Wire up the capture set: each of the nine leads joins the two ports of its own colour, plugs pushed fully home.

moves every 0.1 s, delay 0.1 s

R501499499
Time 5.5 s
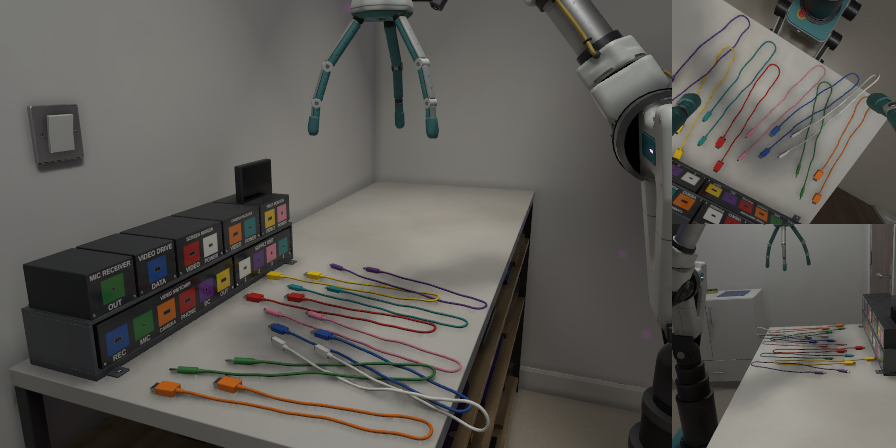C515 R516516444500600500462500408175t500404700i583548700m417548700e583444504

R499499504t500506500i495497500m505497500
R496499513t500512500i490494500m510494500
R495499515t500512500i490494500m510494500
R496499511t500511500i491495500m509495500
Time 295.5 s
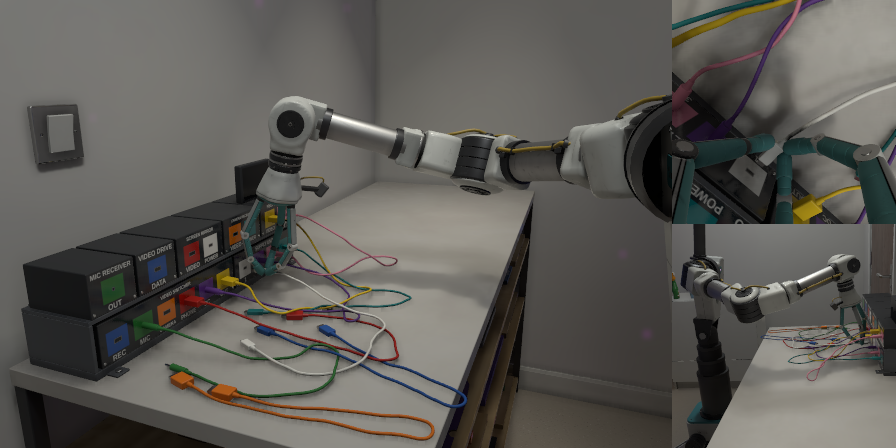C515 R465587497478597509483506402007t500483699i505503697m494504699e567537497

R491499503
R494498502
R495498501
R496498500
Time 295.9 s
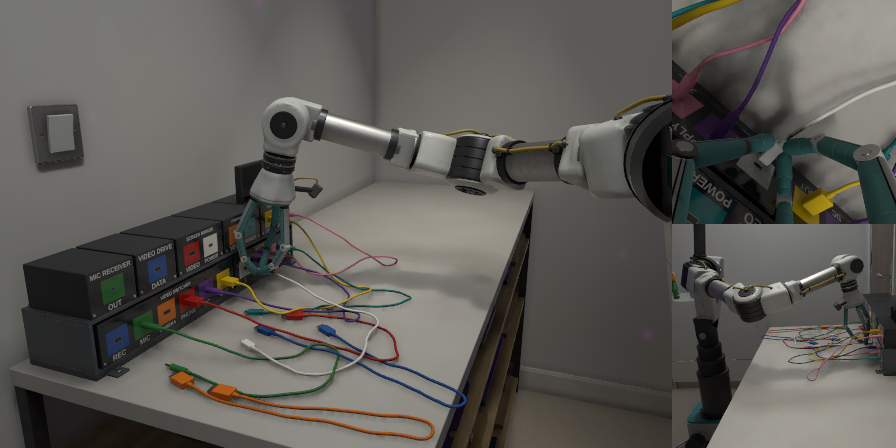C515 R462587498478597510482506402007t500483699i505503697m494504699e565537496

R497498500500501500500
Rt500509497i494494497m503493498
Rt500510497i493493496m504492498
Rt500511496i491492495m505491497
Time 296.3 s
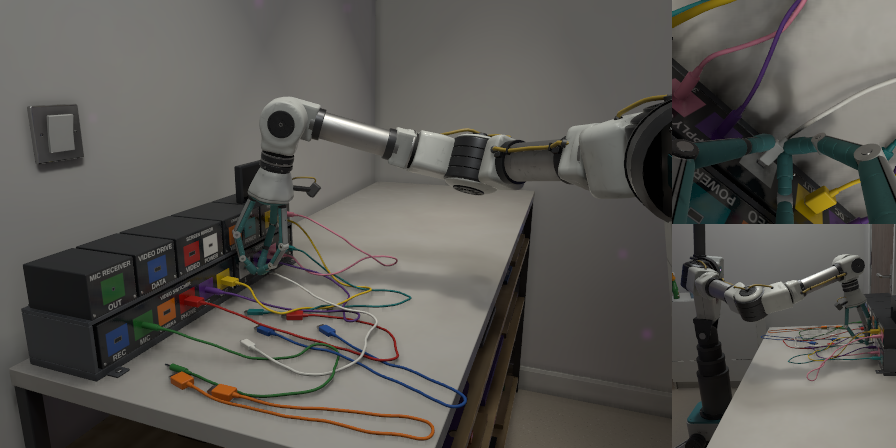C515 R461587498478597510481506402007t500484699i506503697m494504699e564537496

hold
Rt501510497
hold
R498498499
R497498500
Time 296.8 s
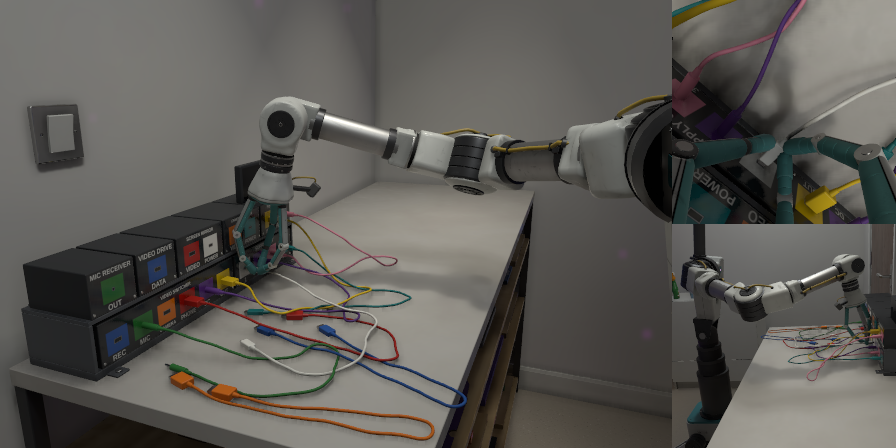C515 R461587498478597510481506402007t500484698i506502697m495504699e564537496

R496497500501501501500
R496497500
R495497500m503491498
R495498501
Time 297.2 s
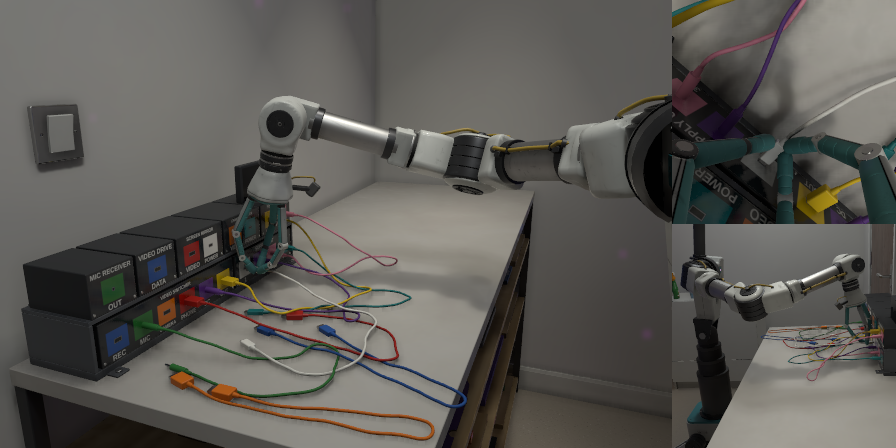C515 R461586498478597510481506402007t500484698i506502697m495504699e564536496

R495498501
hold
hold
R496499500500500501500
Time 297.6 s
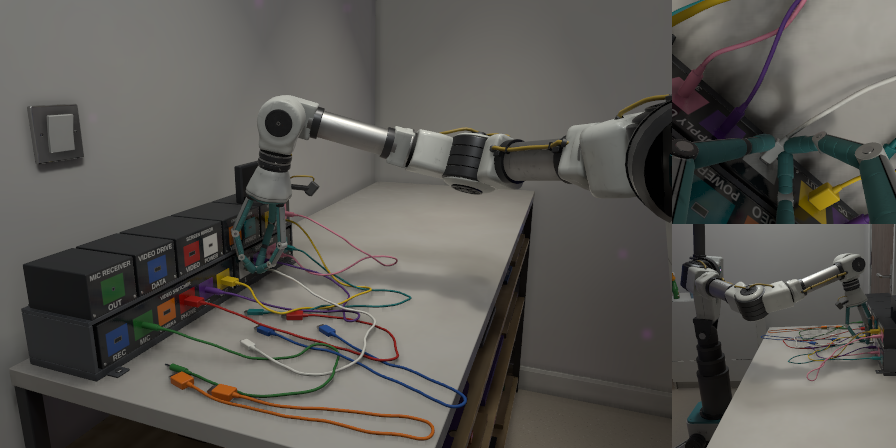C515 R461586499478597510480506402007t500484698i507502697m496504699e563536495

hold
hold
R498498499
R500498498t501507498i492494497m501493498
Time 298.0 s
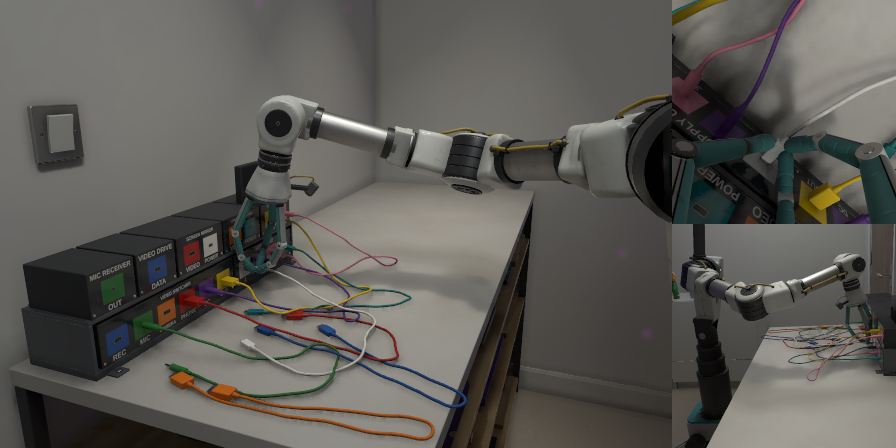C515 R460586499478597510480506402007t500484698i508502697m496504699e563536495

R501498498t500502499i497498499m500498499
R501499498t500499500i501500500m500501500
R502499498501500503500t500499500i502501500m499501500
R504499497502500505500t500499500i503501500m498501500
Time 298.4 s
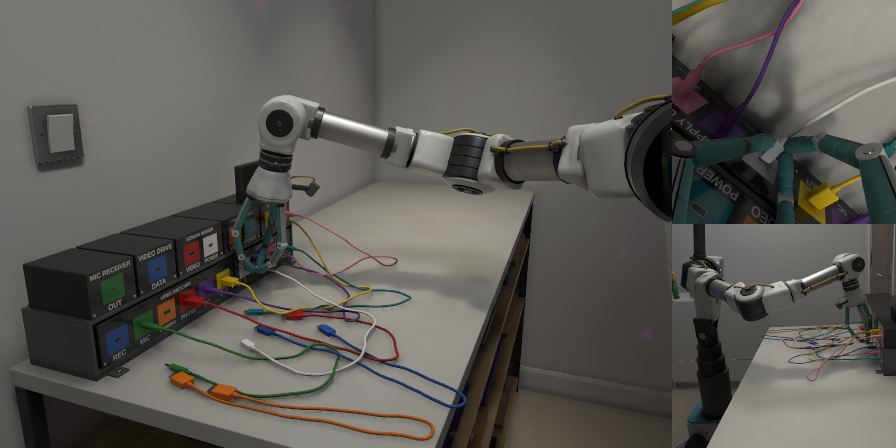C515 R461586498478597510480506402009t500482699i507503697m495505699e564536496

R506499496504500508500t500498500i502501500m497501500
R507499496504500509500t500494500i506504501m494503500
R505499497503500507500t500495501i507505502m489505501
R503499498t500498501i507505502m489504501
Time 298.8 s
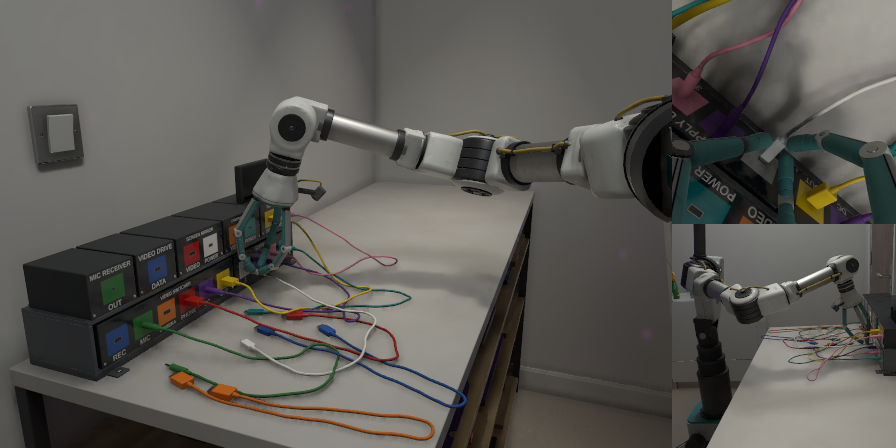C515 R462586498469594514479508402019t500478699i512506697m491507699e571538498

Rt500502500
Rt500502500i502502501m497501500
hold
Ri501501500
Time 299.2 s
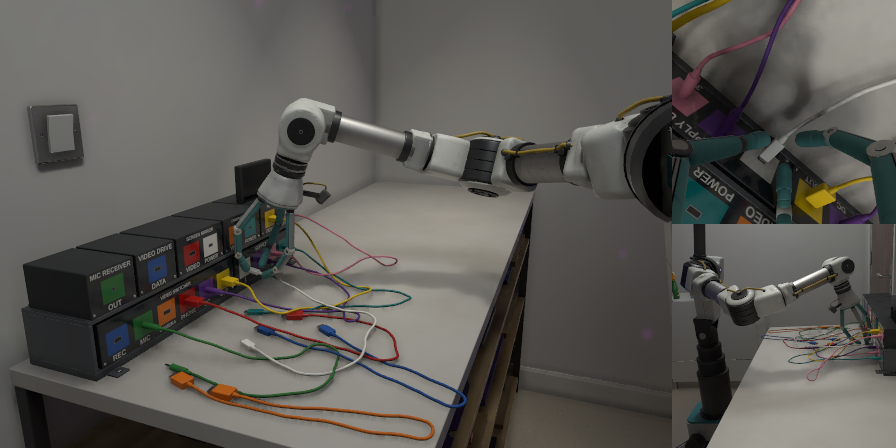C515 R462586498467593515479508403030t500478699i518510699m482511700e572538498

R501500499501499502500i501501500
R500502499503498505500
R500504500504497507500
R499505500504496507500
R498504500504497505500
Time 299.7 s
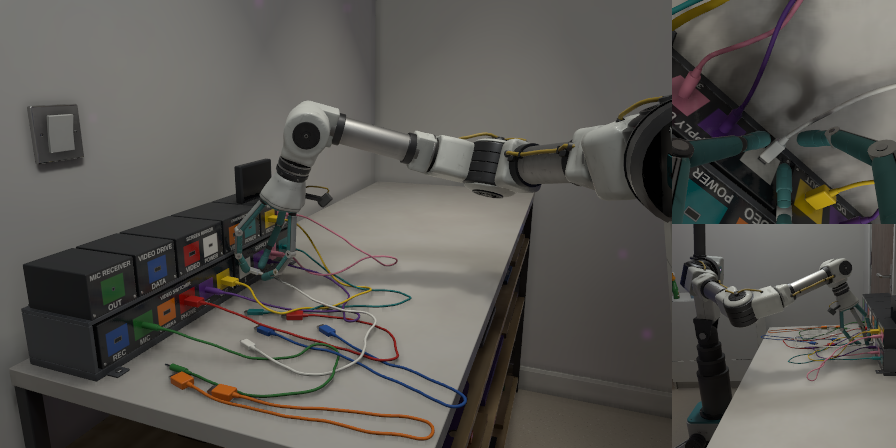C515 R461587498462591517481510402030t500478699i519511699m482511700e576540500

R499503500502498503500
hold
hold
hold
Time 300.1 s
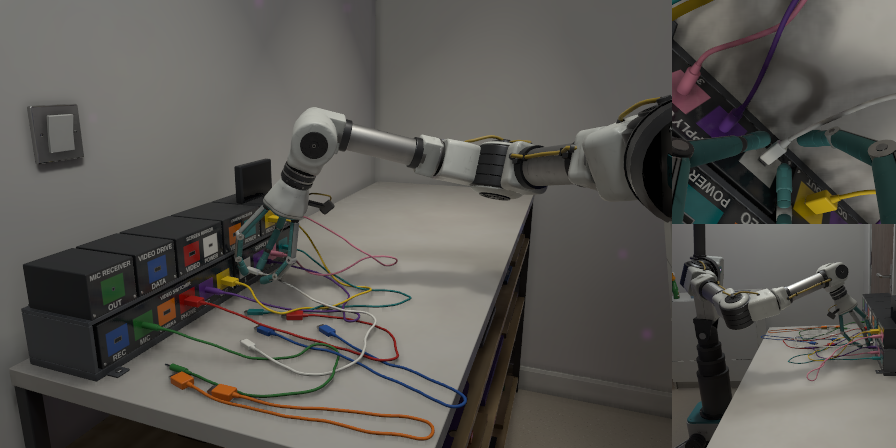C515 R461589499459589518483512402030t500478699i519511699m482511700e577540500

Rt500503500i498499500m503498500
Rt500505500i496498500m505497500
hold
Rt500505500i496498500m505497500
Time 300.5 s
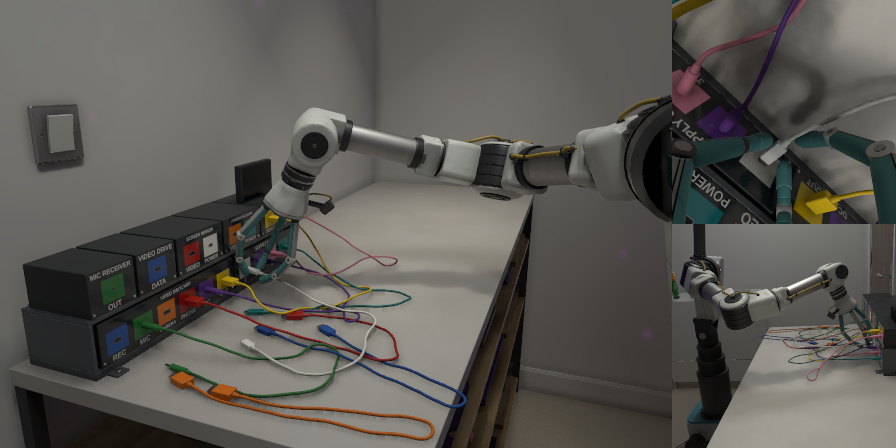C515 R461589499458589518483512402022t500483699i516509699m486508700e577540500

Rt500505500i496498500m505497500
Rt500505500i496498500m505497500
Rt500499500i496497500m505497500
Ri496497500m501499500
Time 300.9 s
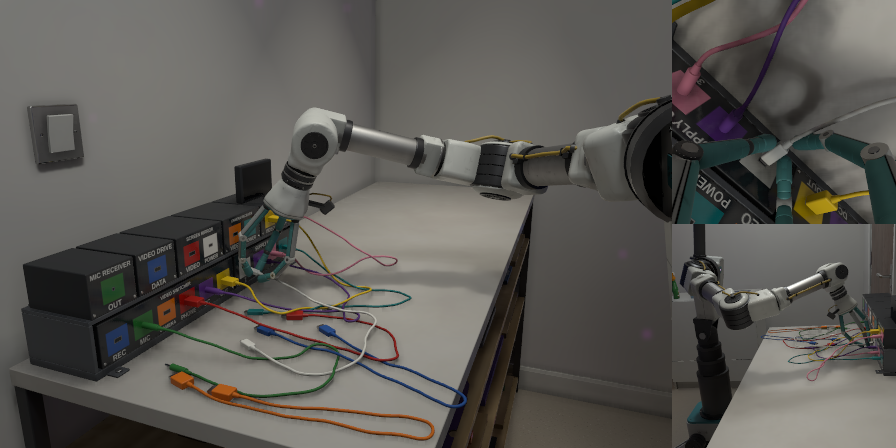C515 R461589499459589518483512402015t500485700i512508700m490506700e577540500

Ri496497499
Ri495497500
hold
Ri496497500
Rt500506498i495496497m507496497
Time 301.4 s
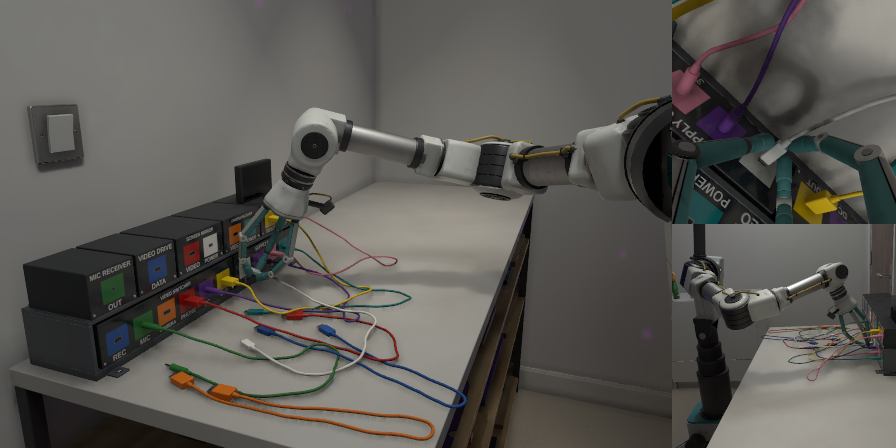C515 R461589499459589518483512402013t500483700i509506700m490506700e577540500

Rt500512496i487492494m514492494
Rt500518494i480488490m521488491
Rt500517494i480488490m519487491
hold
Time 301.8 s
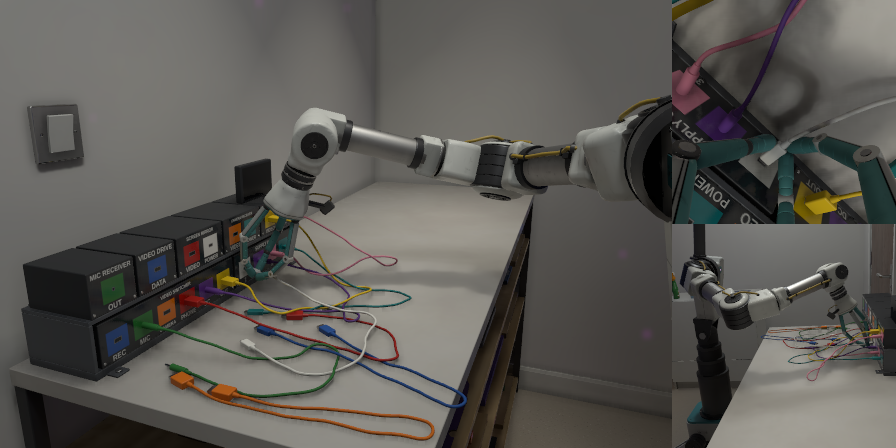C515 R461589499459589518483512402007t500485699i507505699m496505698e577540500

R499497499500500498500t500517494m517487491
R499496499499500497500
R499496498499500497500
R499497498
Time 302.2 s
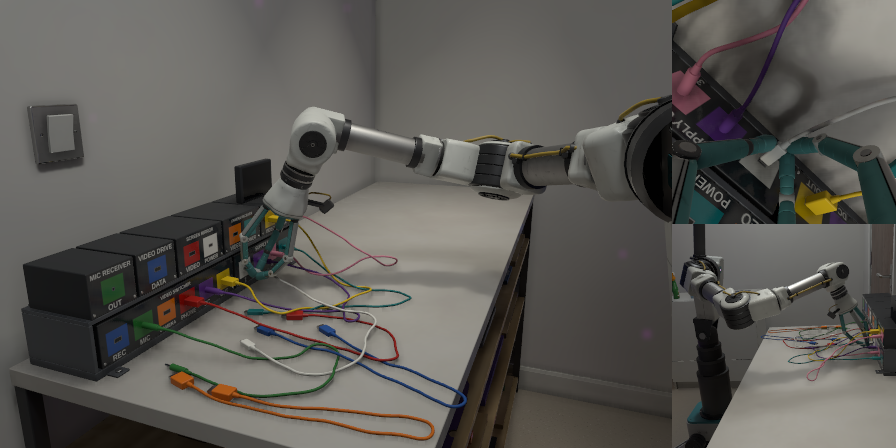C515 R461588499461590517483511402007t500485699i507505699m497506698e576540499

hold
hold
R498498500499499498500t500518493i478486489m519485490
R496497501498499496500t500520493i477485488m521484489
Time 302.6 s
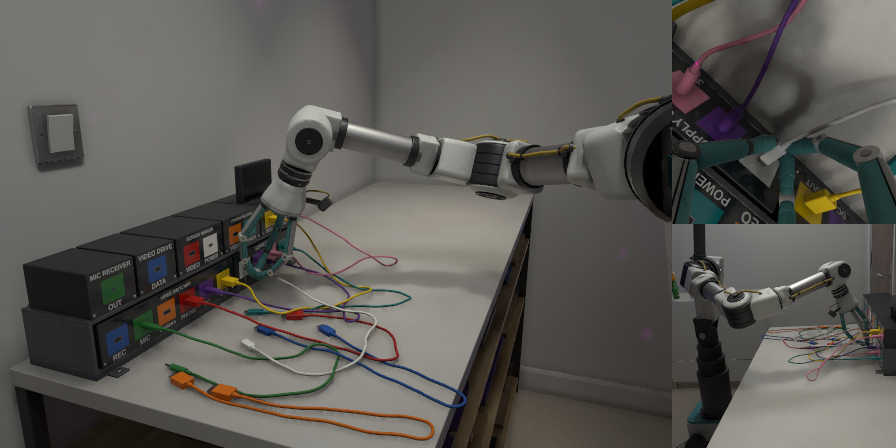C515 R461588498462591517483511402007t500485699i506505699m496506698e575540499

R495496502498499495500i476485488
R494495502498499495500t500520493
Rm520484488
R495496500499499498500
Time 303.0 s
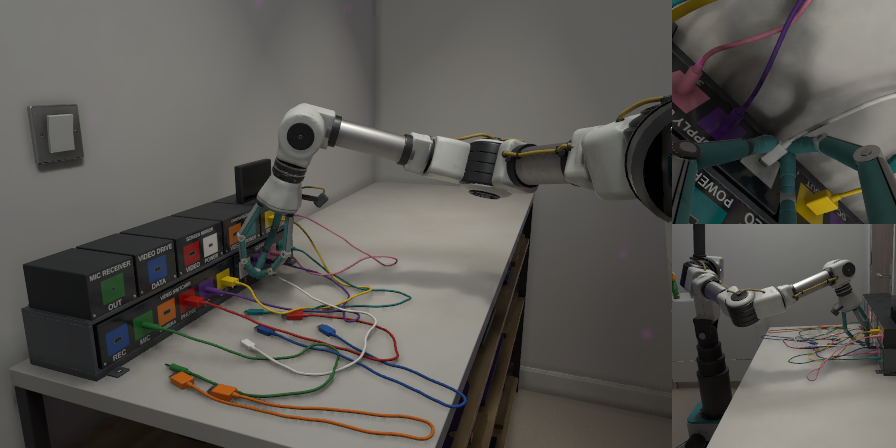C515 R460588499468594514485509402007t500486699i508505699m498506698e570539498

hold
hold
hold
R494497500500500500500t500522491i472484485m522482487
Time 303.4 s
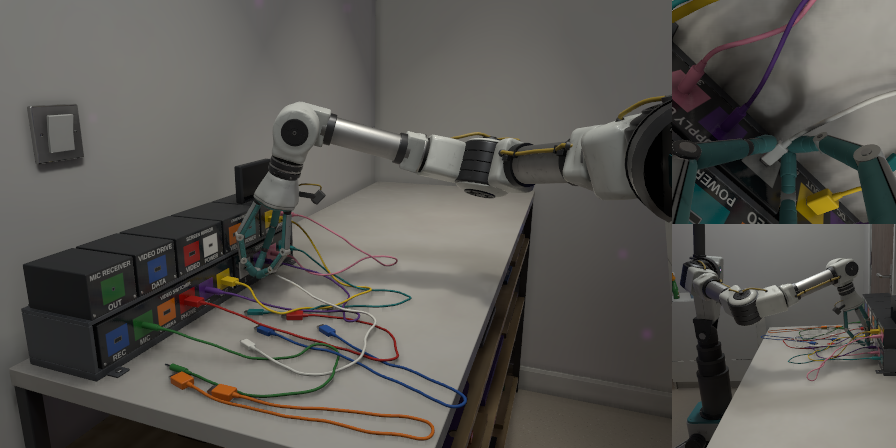C515 R460588499469594513485508401007t500486699i508505699m499506698e569538498

R493497501500500498500t500524491i470483484m523481486
R491496502499501497500i469482484m524481486
R490495501499501496500
hold
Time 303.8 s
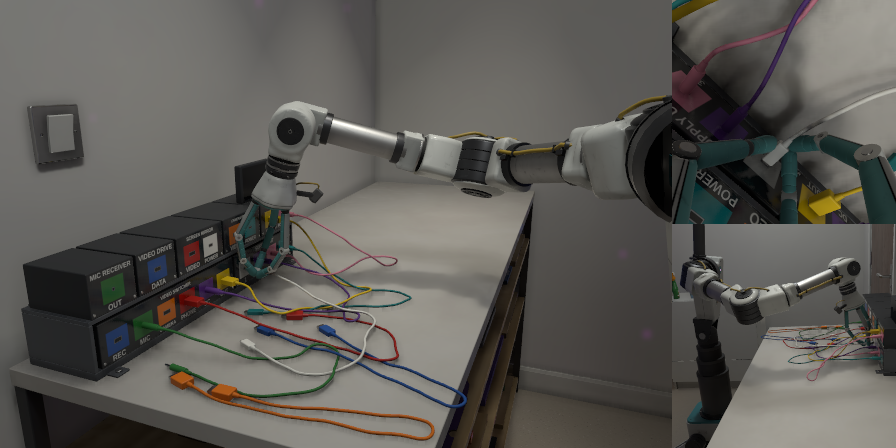C515 R460588500472595512485508401008t500486698i509504699m500506697e566538496

hold
hold
hold
R497497498t500521492i471484486m519483488
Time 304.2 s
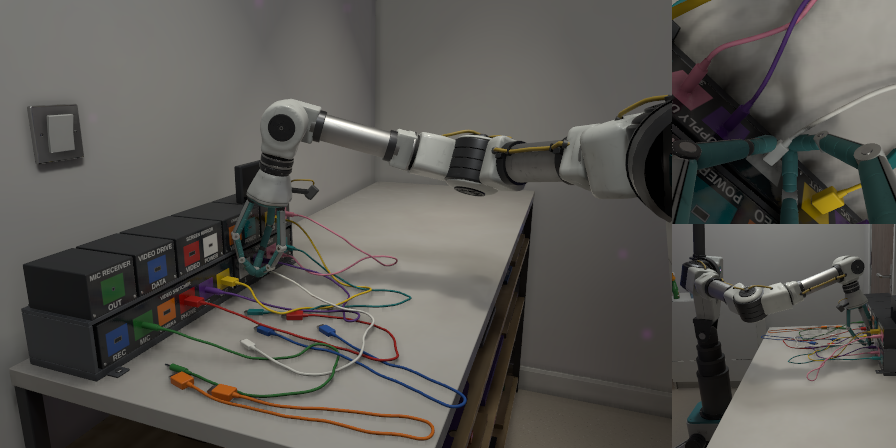C515 R459588500475596511484507402008t500486698i510504699m501506697e564537496

R500497497t500512496i484492493m506491495
R502497496t500501500i500501499m490500501
R503496495t500497501i506504500m485503502
R505492495t500497501i508504500m485502502
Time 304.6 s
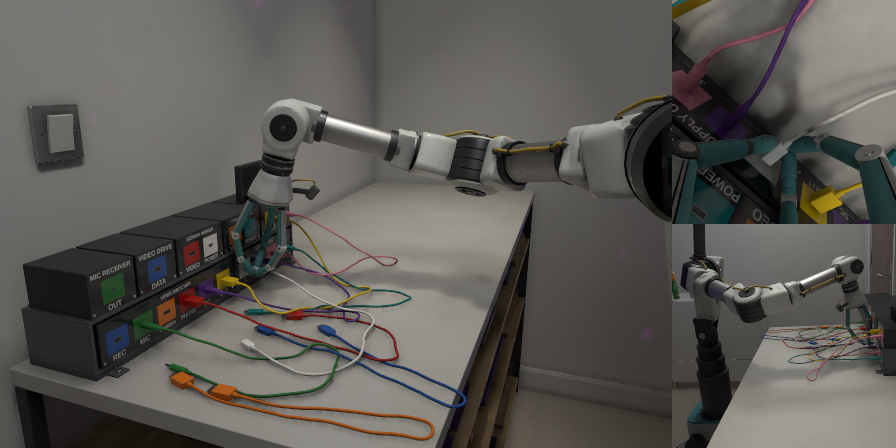C515 R460587499474596511484508402010t500485699i509506699m496507698e565537496

R507488495t500507498i492494497m506493498
R512485490500499500500t500529488i463478481m536477481
R517485483500496500500t500546476i443467461m557467461
R520488469500491501500t500537479i452473465m548474465
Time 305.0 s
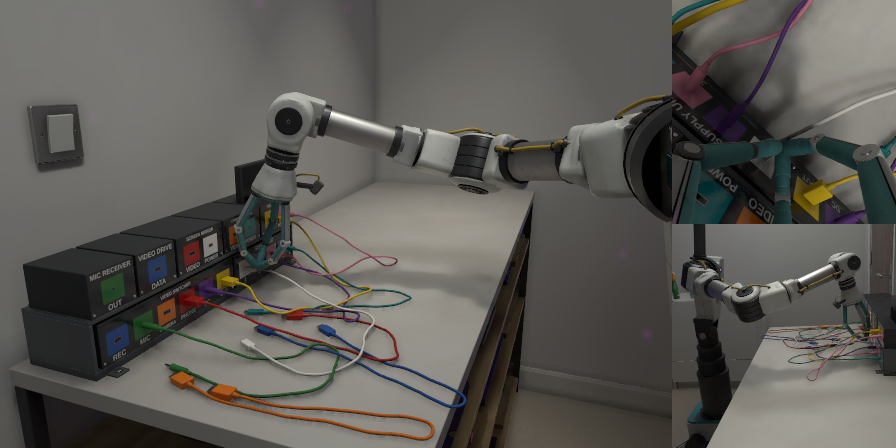C515 R462584497474596511485508401000t500493696i504501696m496500696e567536497

R521491458500486502500t500538479i450473463m551473462
R516495450501482503500t500491505i505503504m497504503
R508498449501482503500t500493505i503501504m500503503
R500503457500486502500t500494505i504499504m502503503
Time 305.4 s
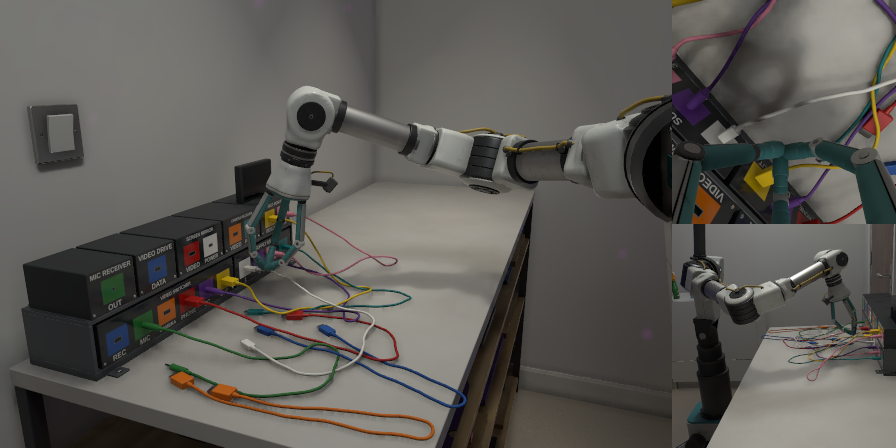C515 R468581481469595507504509400001t500490698i504503698m494501698e573537499

R494506468500491501500t500501502i498498501m503501501
R494506482t500504501m504499500
Rt500505500
Rt500506499
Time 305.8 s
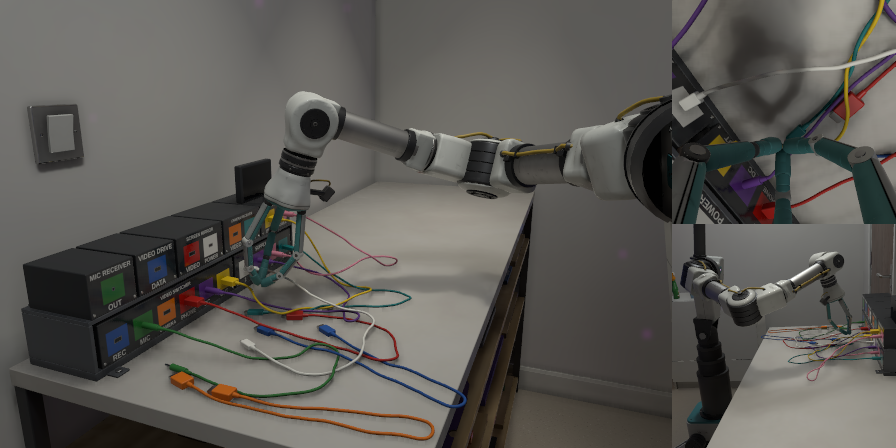C515 R466583473468594505511509401000t500492700i505503700m495502700e571539498

Rt500512495i485491493m516492493
Rt500520491i474485486m527485486
Rt500511496i484491493m516491493
R501501500500499499500t500503499i493496497m507496497
R502506503499498497500t500502499i494496497m507497497
R503513504499497495500
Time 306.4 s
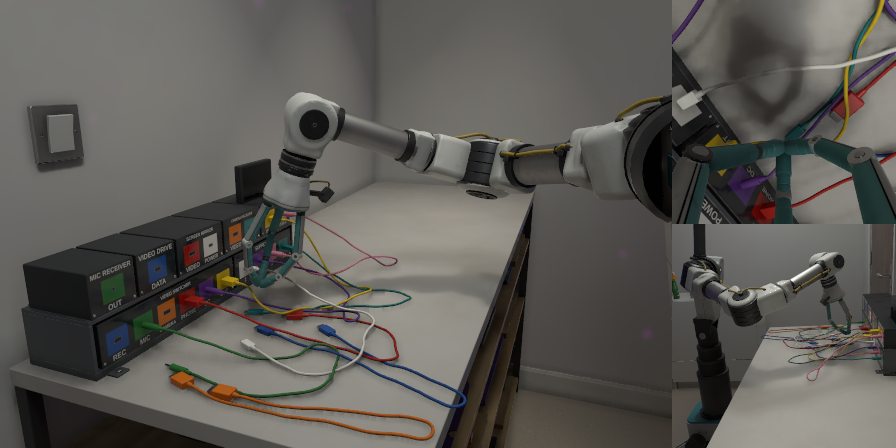C515 R466584473468595504512509401000t500494699i504503700m495502700e571539498

R502517503499497495500i494496497m507497497
R501518500500497495500
R500515497500498496500
R499511494500498497500
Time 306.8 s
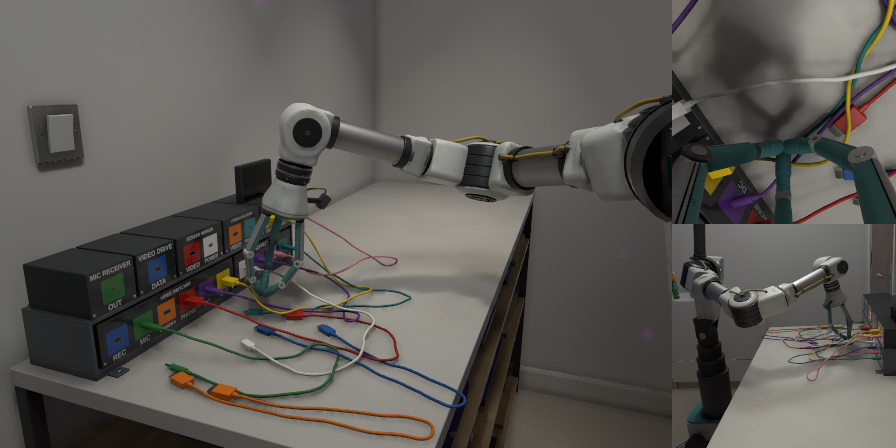C515 R467590474474596502516507402000t500493699i505502700m495502700e569541497

R498507490
R497504488t500506498i491495496m510495496
R496503486t500511496i485491493m516492493
R497502488t500509497i487493494m513493494
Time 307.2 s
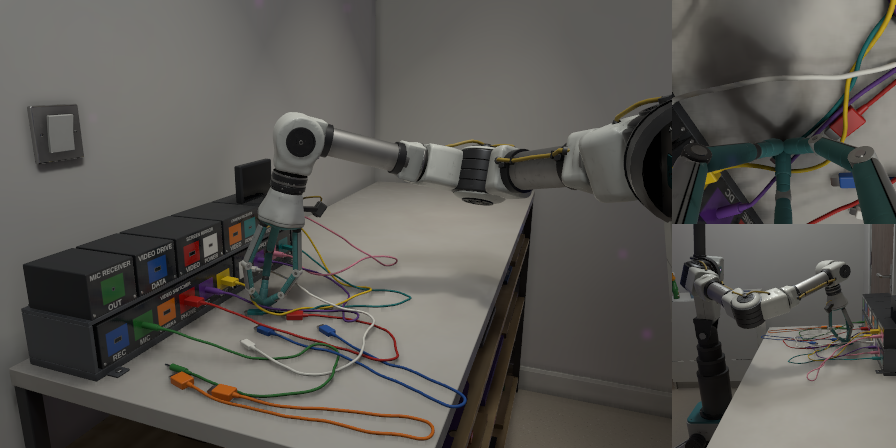C515 R467593472476597502517506402000t500494699i505502700m496502700e567542496

Rt500500499i498499497m502500497
R500499495t500490500i509506499m491506499
R500499497t500487501i513508500m487509500
Rm486510501
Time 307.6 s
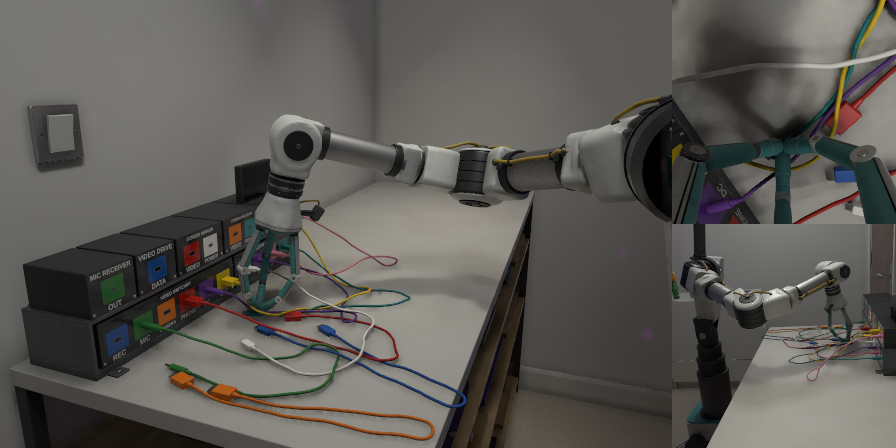C515 R466593469476597502517506402006t500488699i508504698m493503698e566542495

Rm488509501
R500500499m491507501
R501502499
Rm495505502
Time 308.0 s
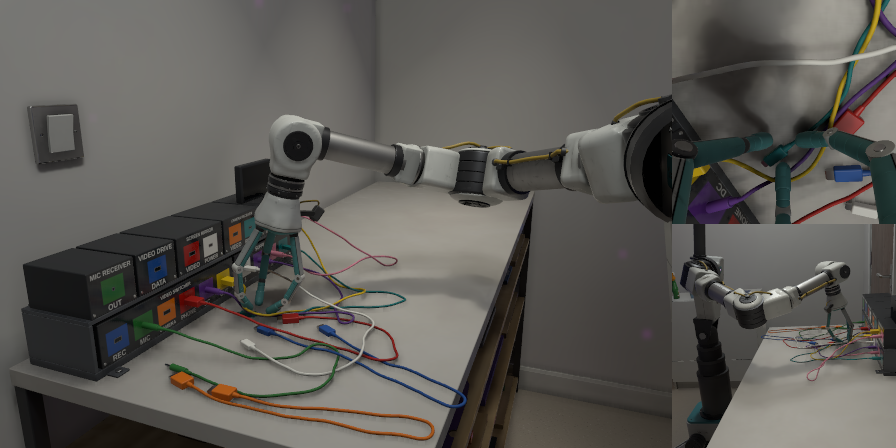C515 R466594469476597502517506402027t500481700i517510699m481510698e566543495

R501501499
Ri501500501m498505502
hold
Rm500504501
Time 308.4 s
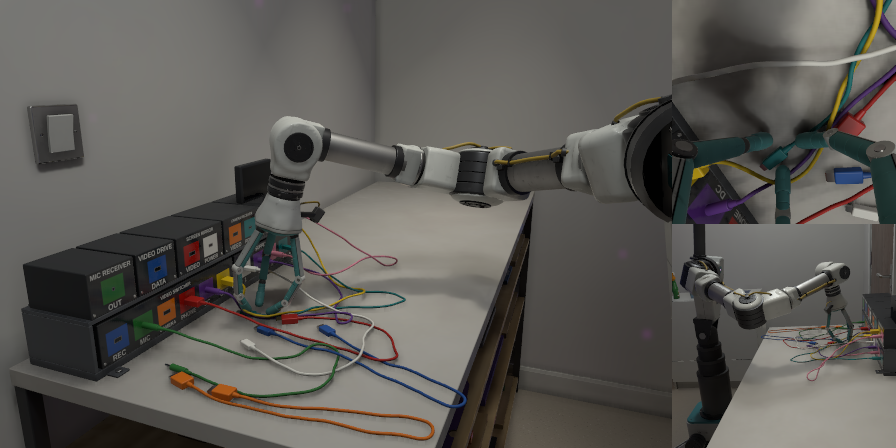C515 R466594470476597502517506402028t500481700i516510699m480511700e566543495

Ri502500501
Rm500503501
R500497499m500503501
R499495498m501503501
R494494494i503500501
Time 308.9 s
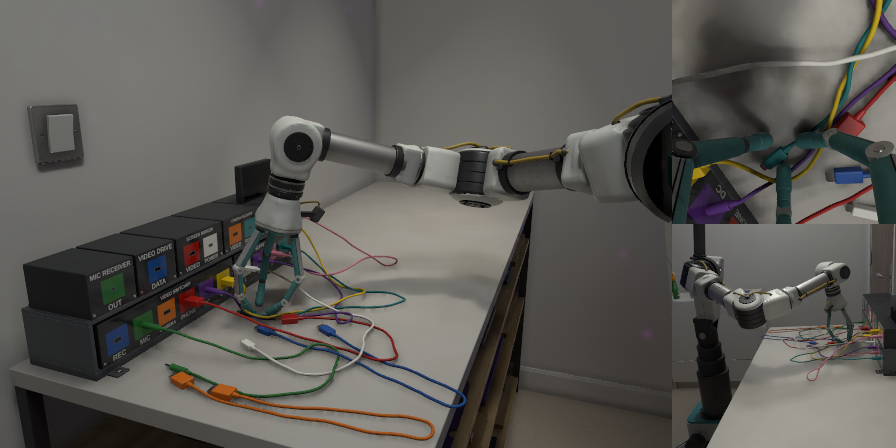C515 R466594470476597502517506402027t500481700i517510700m482511700e566543495

R489495491500501500500
R488498491i501500500m499502500
R492501493i499500499
R497503496m497504501
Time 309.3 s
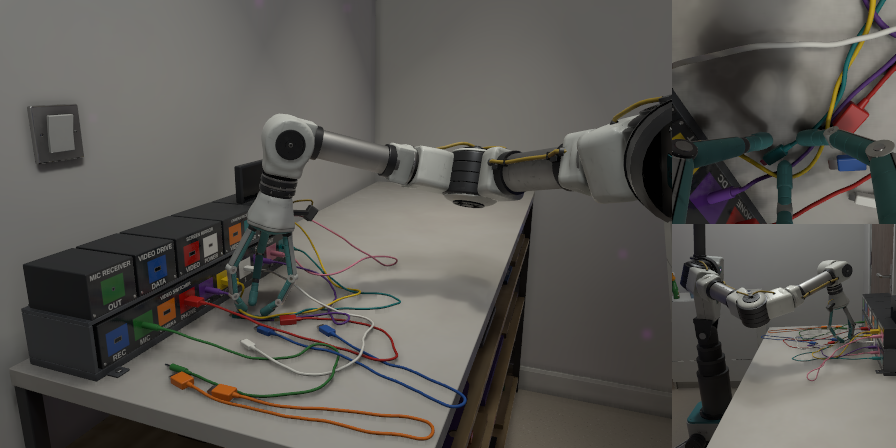C515 R463593468476597502516506402025t500481700i518510700m486509699e562543494

R499503497m495505501
R500502498
R500501498m495506502
Rm494507502
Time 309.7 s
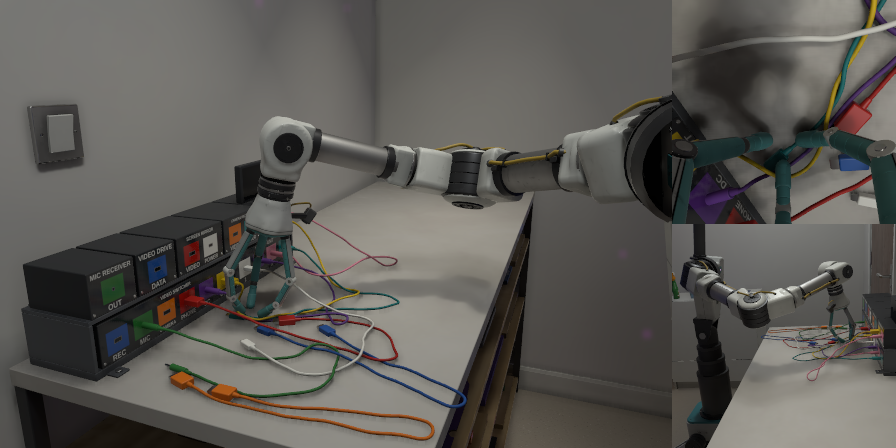C515 R462594467476597502516506401025t500481700i517510699m484508699e562543493

Ri500501501
Rm494508502
hold
R499499498502500498500
R498498498504500495500m494508502
R497496498506500492500m495508502
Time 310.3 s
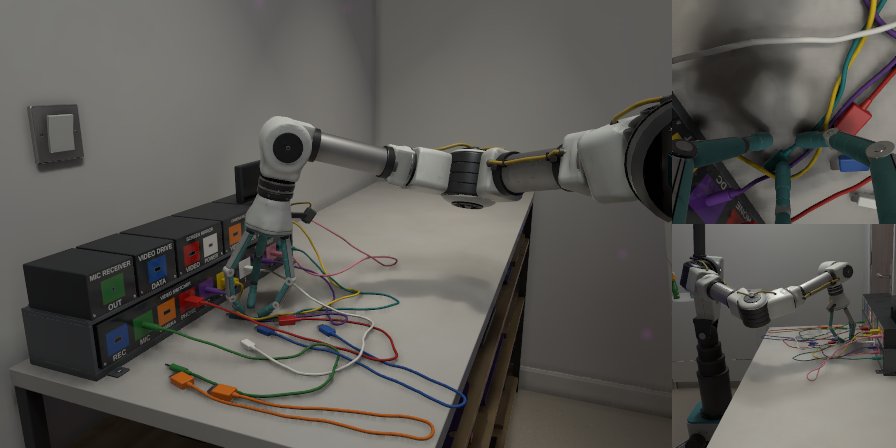C515 R462594468478597503516507402026t500481700i517510699m483509699e561542493

R496495498507500490500m495508502
R496495499508501488500m495508502
R496497500510501486500i500499500
R497499500509501488500
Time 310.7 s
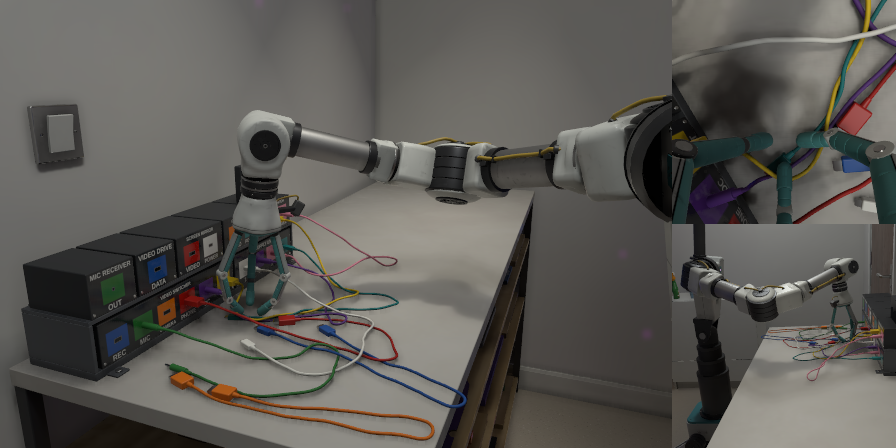C515 R462593469491599512517513402027t500481700i517510700m483511700e551539488

R498501499507500492500
R500502499
hold
Rm495505502
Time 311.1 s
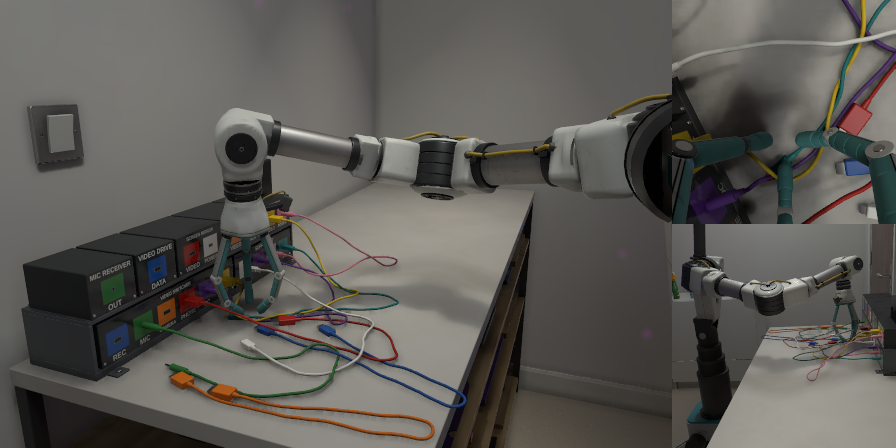C515 R462593469497598517518518403027t500481700i517510700m483511699e546537485

hold
Rm495504502
hold
R501502500
R503501501500502499500m495504502
R506501503500504499500
R509501507500507499500m495503502
R512501510501509500500
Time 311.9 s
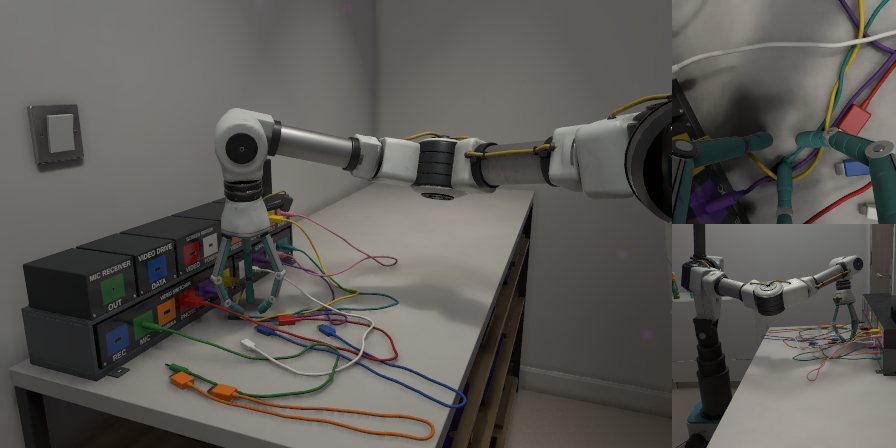C515 R462593469498599517515517403028t500481700i517510700m481512700e547537486

R514501513501512500500m498501501
R515502516501514499500m500499501e512495509
R516501517500515499500m501498500e512490510
R516498517500515500500m502497500e512490510
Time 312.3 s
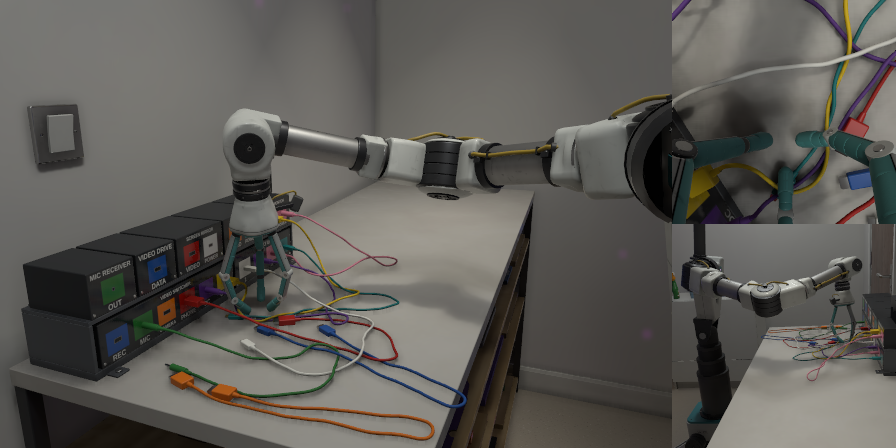C515 R466594473500598517504517402031t500481700i517510700m479514701e550537488

R515497515500514500500m502497499
R513498514500513500500m503497499
R508499509500509500500
R505499504m502499499
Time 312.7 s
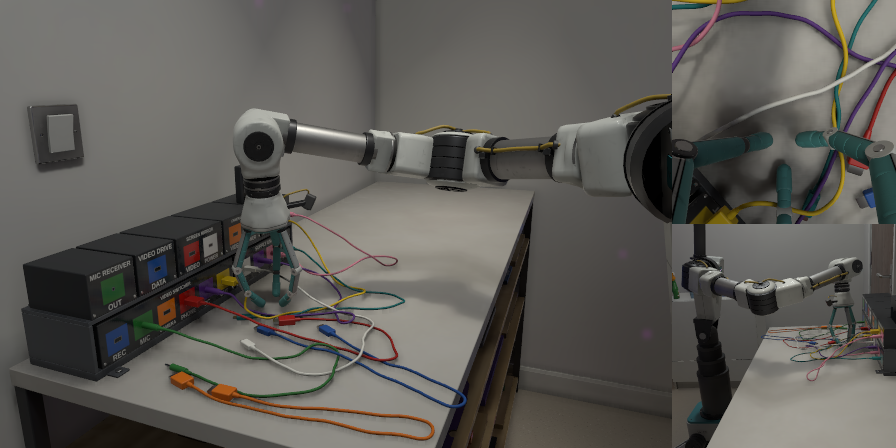C515 R472594479503598517486517403028t500481700i517510700m482511700e555534491

hold
hold
hold
R501489499500497500500i499500500
R502480498499494501500t500504500i497498500m502499500
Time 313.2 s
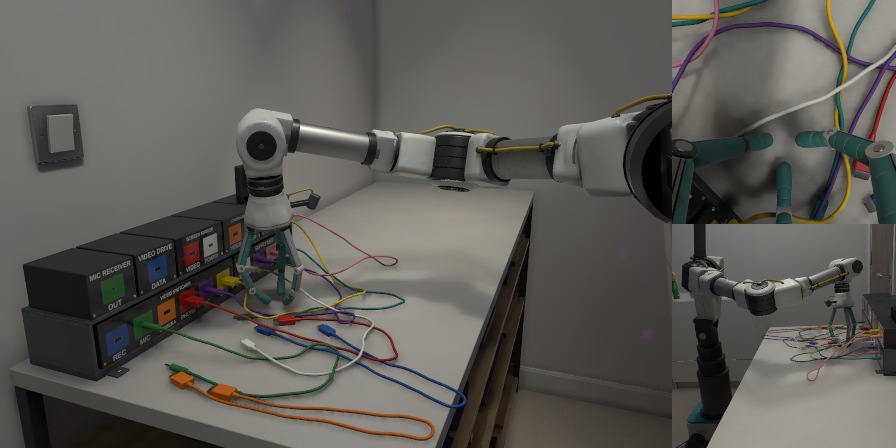C515 R473594480504599517483517403026t500481700i517510700m483510699e555535492

R503474497497488503500t500506498i493496498m506496498
R506476496496483504500t500522492i474485489m526485489
R508480495495480504500t500501500i499499500m502499500
R510484492494479504500t500511497i486492495m513493495
